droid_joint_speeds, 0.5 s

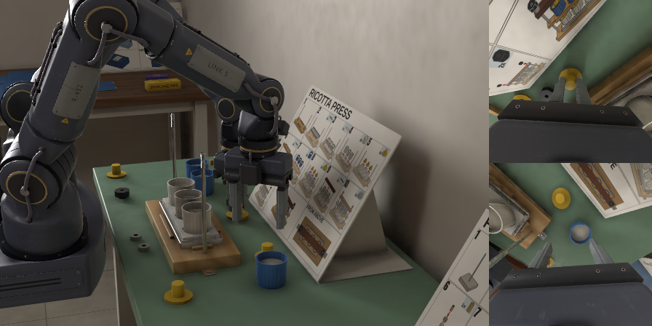R joints 21 21 20 106 -32 57 -34, 429 -280 122, 0 0 -100, 76 -65 0, 74. L joints -21 52 7 92 -32 50 -1, 470 4 33, 1 0 -100, -77 -64 0, 20. Torso joints 479. Base. Camera 61 -1455 645, 26 91 -32, 96 -28 0

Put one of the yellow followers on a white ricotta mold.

[0.00, 0.00, 0.00, 0.00, 0.00, 0.00, 0.00, 0.33, -0.18, -0.22, 0.10, -0.13, 0.14, 0.40, 0.03, 0.91, 0.000, 0.000, 0.000, 0.000]
